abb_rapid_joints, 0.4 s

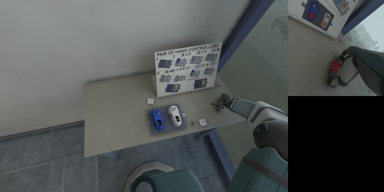R joints -45 58 83 2 -8, 525 487 -1, 6 -5 -100, 62 78 0, 22, tips 16 21 106, 17 72 107, 6 44 68. Torso joints 579. Base. Head 77 60. Camera -46 238 764, 11 48 -87, 98 -22 0
MoveAbsJ [-45.4,58.1,82.9,1.7,-7.6], vmax, fine, tool0;
g_MoveTo 21.9;
Set_thumb [16.4,20.9,106.1];
Set_index [16.6,72.1,107.5];
Set_middle [6.1,43.6,68.4];
Set_torso [579.1];
Set_base [0.0,0.0,0.0];
Set_head [77.3,60.2];

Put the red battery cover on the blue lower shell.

MoveAbsJ [-45.5,55.1,84.2,3.5,-7.6], vmax, fine, tool0;
g_MoveTo 7.0;
Set_thumb [16.3,23.5,105.2];
Set_index [17.6,68.2,106.5];
Set_middle [6.1,44.1,65.4];
Set_base [0.1,0.0,0.0];
